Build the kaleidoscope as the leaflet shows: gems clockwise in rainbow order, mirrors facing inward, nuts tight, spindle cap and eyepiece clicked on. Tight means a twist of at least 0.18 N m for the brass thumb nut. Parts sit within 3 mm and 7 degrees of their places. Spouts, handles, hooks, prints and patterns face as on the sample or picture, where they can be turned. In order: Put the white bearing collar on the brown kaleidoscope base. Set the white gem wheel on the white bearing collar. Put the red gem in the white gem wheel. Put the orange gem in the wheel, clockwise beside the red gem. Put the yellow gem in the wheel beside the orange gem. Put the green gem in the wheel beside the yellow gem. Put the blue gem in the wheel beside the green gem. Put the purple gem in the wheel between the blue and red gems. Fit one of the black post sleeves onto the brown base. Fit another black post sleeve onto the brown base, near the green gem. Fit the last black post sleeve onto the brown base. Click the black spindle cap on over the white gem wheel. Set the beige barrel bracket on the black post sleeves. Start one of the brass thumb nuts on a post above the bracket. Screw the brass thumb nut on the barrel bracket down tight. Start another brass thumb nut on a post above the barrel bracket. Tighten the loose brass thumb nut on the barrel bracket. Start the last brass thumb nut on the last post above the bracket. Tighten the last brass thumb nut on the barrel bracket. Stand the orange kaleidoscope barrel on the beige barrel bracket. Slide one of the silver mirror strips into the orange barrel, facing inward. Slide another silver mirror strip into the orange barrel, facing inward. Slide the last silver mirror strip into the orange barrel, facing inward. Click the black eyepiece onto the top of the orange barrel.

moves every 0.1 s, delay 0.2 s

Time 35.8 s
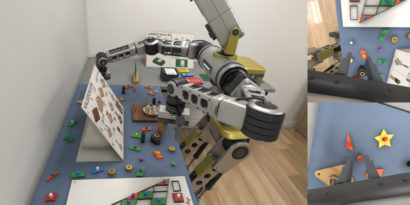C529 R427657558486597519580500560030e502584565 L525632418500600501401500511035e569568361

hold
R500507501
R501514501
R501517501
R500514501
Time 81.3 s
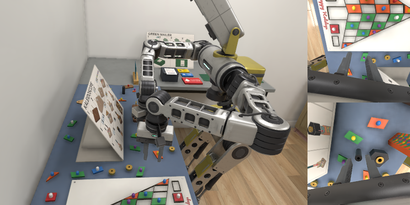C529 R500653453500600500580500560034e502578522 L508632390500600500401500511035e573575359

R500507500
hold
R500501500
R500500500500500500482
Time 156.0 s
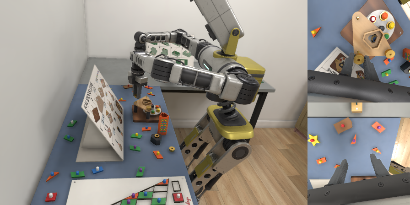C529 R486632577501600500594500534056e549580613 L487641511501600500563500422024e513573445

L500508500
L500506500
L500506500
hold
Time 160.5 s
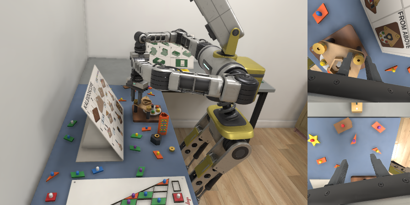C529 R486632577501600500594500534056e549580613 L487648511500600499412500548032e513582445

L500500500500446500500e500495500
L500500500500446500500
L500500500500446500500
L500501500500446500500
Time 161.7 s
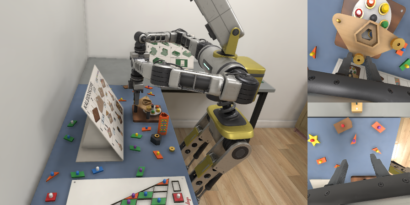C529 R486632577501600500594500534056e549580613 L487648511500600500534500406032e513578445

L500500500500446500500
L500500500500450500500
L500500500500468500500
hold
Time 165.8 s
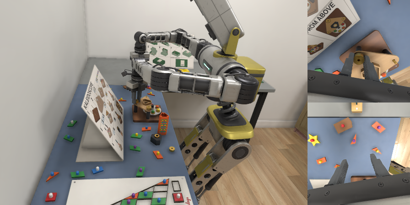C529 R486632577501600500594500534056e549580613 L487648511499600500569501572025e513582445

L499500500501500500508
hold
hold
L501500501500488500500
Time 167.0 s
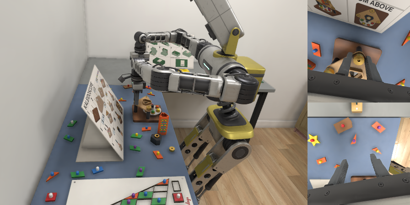C529 R486632577501600500594500534056e549580613 L487648511500600500474500597033e513582445

L500500500500446500500
L500500500500446500500
Re500501500 L500500500500446500500e500495501
L500500500500446500500
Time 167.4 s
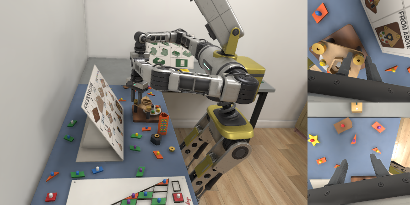C529 R486632577501600500594500534056e549580613 L487648511500600500412500548033e513582445

L500499500500446500500
L500500500500446500500
L500500500500446500500
L500500500500446500500
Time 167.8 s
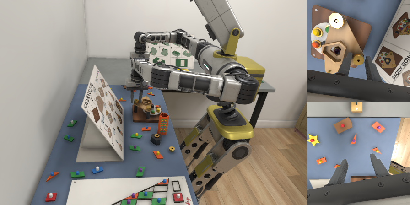C529 R486632577501600500594499534056e549580613 L487648511500600500405500470033e513580445

L500500500500446500500
L500500500500446500500
L500500500500446500500
L500500500500446500500
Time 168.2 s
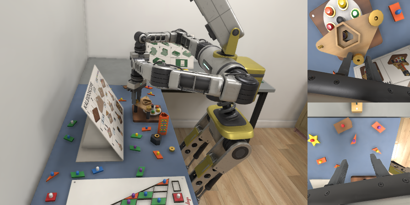C529 R486632577501600500594500534056e549580613 L487648511500600500455500410033e513580445

L500500500500446500500
L500500500500446500500
L500500500500446500500
L500500500500446500500
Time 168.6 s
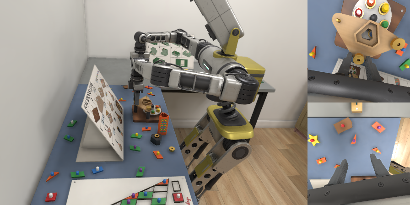C529 R486632577501600500594500534056e549580613 L487648511500600500534500406033e513579445

L500500500500446500500
L500500500500458500500
L500500500500480500500
hold
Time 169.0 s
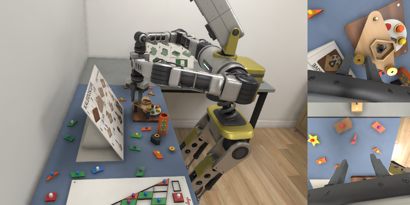C529 R486632577501600500594500534056e549580613 L487648511500600500591500459033e513577445

hold
L500500501500500500482
hold
hold
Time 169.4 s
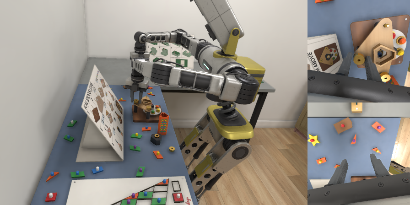C529 R486632577501600500594500534056e549580613 L487648511499600500597500476033e513577446

L500500500
L500500500501512500500
L500500500500533500500
L500500500500549500500
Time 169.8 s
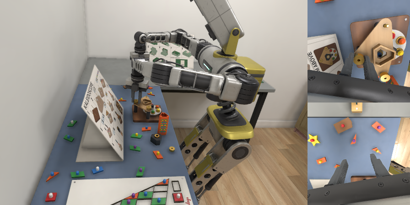C529 R486632577501600500594500534056e549580613 L487648511500600500597500476025e513577446

L500500500500554500500
L500500500500554500500
L500500500500554500500
L500500500500554500500
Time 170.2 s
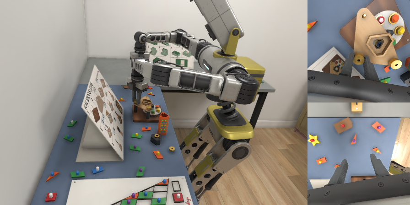C529 R486632577501600500594500534056e549580613 L487648511500600500565500424025e513578445

L500500500500554500500
L500500500500554500500
L500500500500554500500
L500500500500554500500
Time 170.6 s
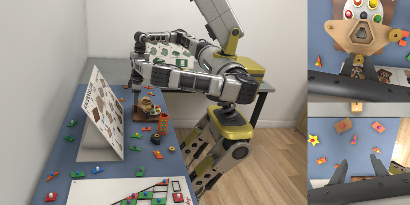C529 R486632577501600500594500534056e549580613 L487648511500600500490500401025e513579445

L500500500500554500500
L500500499500554500500
L500500499500554500500
L500500499500554500500
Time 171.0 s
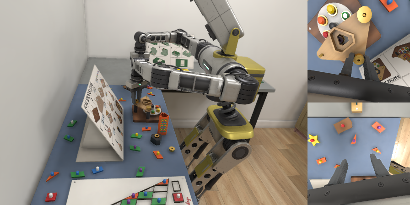C529 R486632577501600500594500534056e549580613 L487648511500600500421500438025e513580445

L500500499500554500500
L500500499500554500500
L500500499500554500500
L500500499500554500500
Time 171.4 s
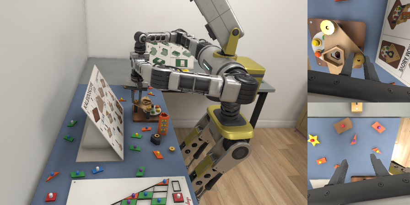C529 R486632577501600500594500534056e549580613 L487648511500600500401500514025e513581445

L500500499500554500500
L499500499500554500500
L499500499500554500500
L499500499500554500500
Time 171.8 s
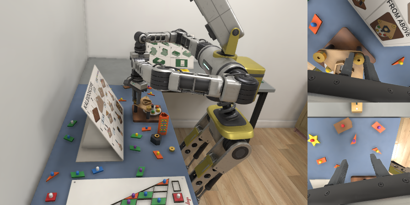C529 R486632577501600500594500534056e549580613 L487648511500600500442500581025e513582445

L499500500500554500500
L499500500500553500500
L499500500500553500500
L499500500500542500500
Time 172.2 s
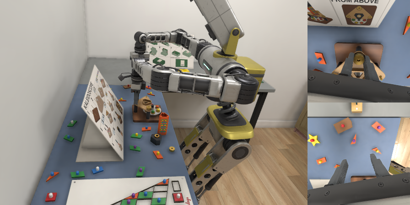C529 R486632577501600500594500534056e549580613 L487648511500600500518500598025e513582445

L499500500500521500500
hold
hold
L499500500500500500510
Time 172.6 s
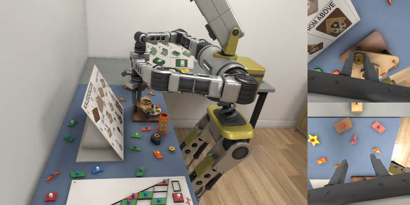C529 R486632577501600500594500534056e549580613 L487648511500600500569500572025e513583445

L499500500500500500508
L500500500
hold
L501500500500496500500
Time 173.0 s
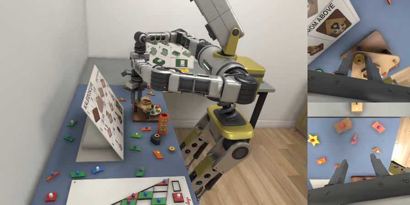C529 R486632577501600500594500534056e549580613 L487648511500600500570500572033e513583445

L500500500500477500500
L500500500500457500500
L500500501500448500500
L500500500500447500500
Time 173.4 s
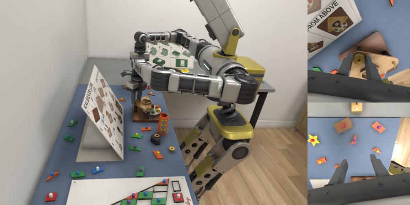C529 R486632577501600500594500534056e549580613 L487648511500600500559500581033e513583445

L500500500500446500500
L500500500500446500500
L500500500500446500500
L500500500500446500500
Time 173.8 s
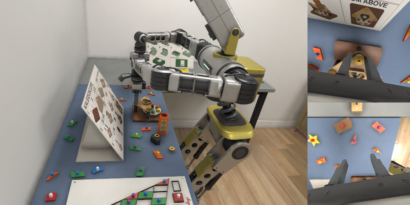C529 R486632577501600500594500534056e549580613 L487648511500600499484501599033e513582445

L500500500500446500500
L500500500500446500500
L500500500500446500500
L500500500500446500500e499494501
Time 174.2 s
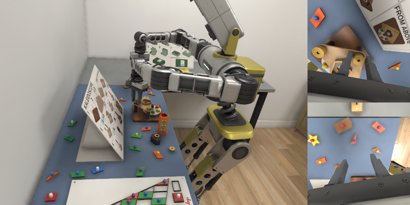C529 R486632577501600500594500534056e549580613 L487648511500600500418501557033e513582445

L500500500500446500500
L500499500500446500500
L500499500500446500500
L500500500500446500500
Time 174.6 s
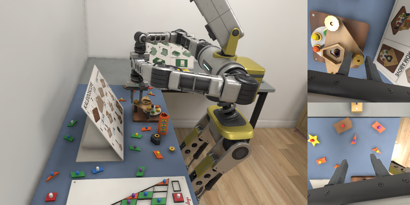C529 R486632577501600500594499534056e549580613 L487648511500600500402500480033e513580445

L500500500500446500500
L500500500500446500500
L500500500500446500500
L500500500500446500500
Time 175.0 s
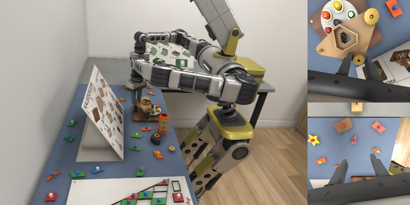C529 R486632577501600500594500534056e549580613 L487648511500600500446500416033e513579445

L500500500500446500500
L500500500500446500500
L500500500500446499500
L500500500500446499500
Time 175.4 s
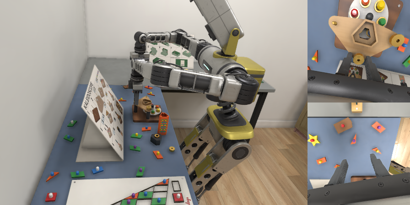C529 R486632577501600500594500534056e549580613 L487648511500600501524501403033e513578445

L500500500500446500500
L500500500500450500500
L500500500500468500500
hold
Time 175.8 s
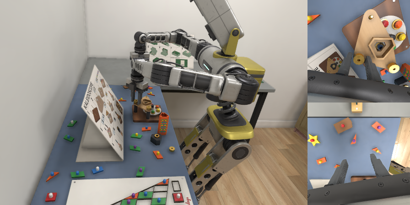C529 R486632577501600500594500534056e549580613 L487648511500600500587500450033e513577445

hold
L500500500500500500482
hold
hold
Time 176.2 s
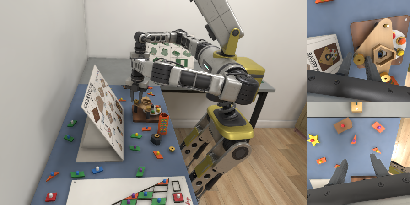C529 R486632577501600500594500534056e549580613 L487648511500600500597501476033e513576446

hold
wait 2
L500500500500523500500
L500500500500546500500
L500500500500555500500
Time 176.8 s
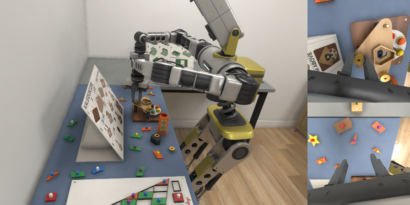C529 R486632577501600500594500534056e549580613 L487648511500600500596500473025e513576446

L500500500500556500500
L500500500500556500500
L500500500500555500500
L500500500500555500500
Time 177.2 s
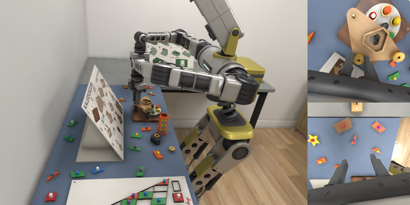C529 R486632577501600500594500534056e549580613 L487648511500600500546500411025e513578445

L500500500500556500500
L500500500500556500500
L500500500500555500500
L500500500500555500500
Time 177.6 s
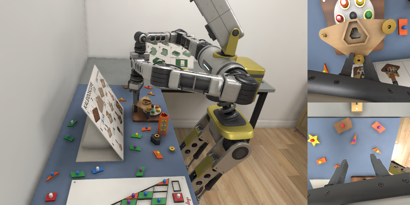C529 R486632577501600500594500534056e549580613 L487648511501600500466500406025e513580445

L500500499500556500500
L500500499500556500500
L500500499500556500500
L500500499501555500500
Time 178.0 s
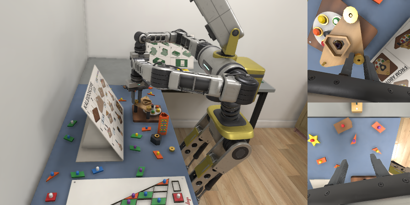C529 R486632577501600500594500534056e549580613 L487648511500600499408500462025e513581445

L500500499501555500500
L500500499500556500500
L500500499500554500500
L500500499500544500500
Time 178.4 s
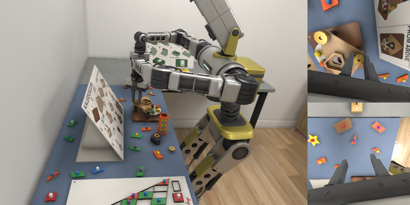C529 R486632577501600500594500534056e549580613 L487648511500600499409500542025e513581445

L499500499500535500500
L499500499500530500500
L499500499500529500500
L499500499500529500500
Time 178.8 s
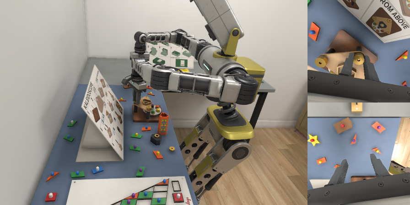C529 R486632577501600500594500534056e549580613 L487648511500600499451500587025e513582445

L499500499500529500500
L499500500500529500500
L499500500500529500500
L499500500500529500500
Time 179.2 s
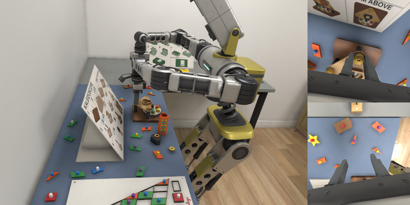C529 R486632577501600500594500534056e549580613 L487648511500600499492501600025e513582445

L500500500500500500500
hold
hold
hold
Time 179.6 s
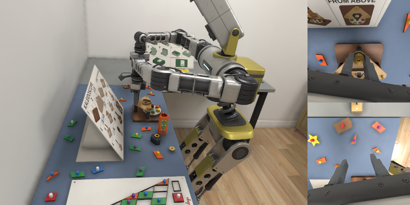C529 R486632577501600500594500534056e549580613 L487648511500600499509501600025e513582445

hold
L500500500500499500500
L500500500500503500500
L500500500500506500500
L500500500500506500500
hold
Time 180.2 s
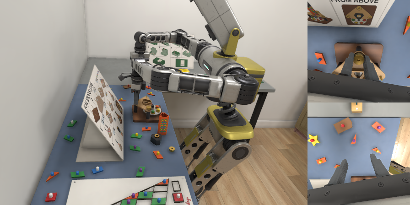C529 R486632577501600500594500534056e549580613 L487648511500600499510501600025e513582445

hold
L500500500500502500510
hold
hold
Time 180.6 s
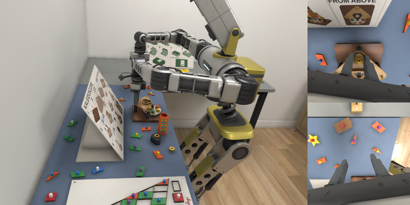C529 R486632577501600500594500534056e549580613 L487648511500600500513501599025e513582445

hold
L500499500
L500491500
R501500498 L501482498500499500500
R504500490500499500500 L506478484500495500500
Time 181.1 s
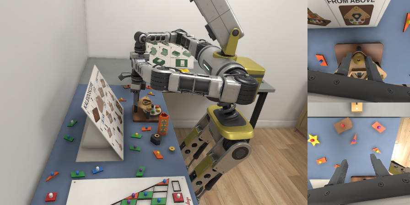C529 R486632577501600500594500534056e549580613 L487648511500600500514501599035e513582445

R507501480500498500500 L512479468500489500500
R512501464500497500500 L516484455500484500500
R517501452500496500497 L519489448500482500500
R520502445500496500500 L521492444500480499500
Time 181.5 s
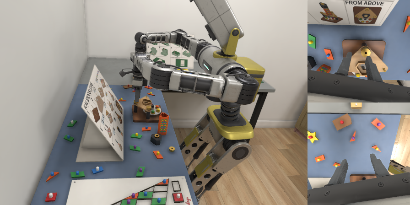C529 R488632573501600500594500535056e548580612 L490640504499600499506501600035e512577436

R521502443500496500500 L521494442500480499500
R521502443500495500500e466499481 L521495442500480500500
R521502443499495499496e463499476 L521495443500480500500
R521502442499496499500e459499469 L521495443500480499500
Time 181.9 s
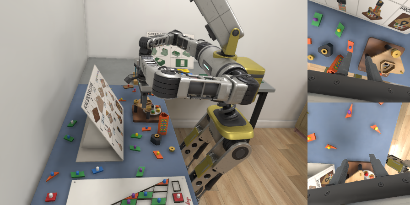C529 R496633550500600500591500541053e538581608 L498636481500600500478500598035e515573411

R521502442500496500500e458500462 L522496443499480499500
R521501442500495500500e458500456 L522496442499480499500
R521502443499495500497e462501451 L521496442500480499500
R520502443499495500500e466501446 L521495443500480499500
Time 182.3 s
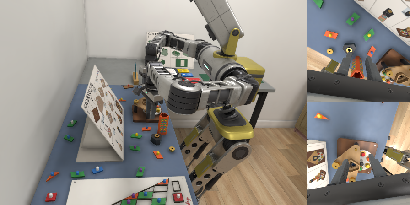C529 R504634525501600500588499547049e520580595 L507634456499600500450500587035e527571387

R520502443500496500500e469500440 L521495443499480500500
R521502442500496500500 L521495443499480500500
R521502442499495500497 L521496443499480499500
R521501442499495500500 L521495443500480499500
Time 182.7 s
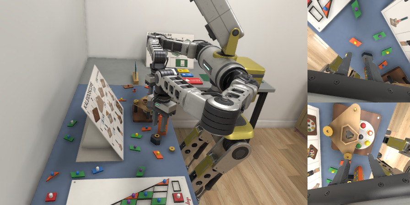C529 R513635500501600501585499553046e505581571 L516631431499600500427500568035e550572368

R521502442499495500500 L521495443500480500500
R521504442499495500500 L522496443499480500500
R521507443499495500497 L521497444499481500500
R520514445500495500500 L520500447500482499500
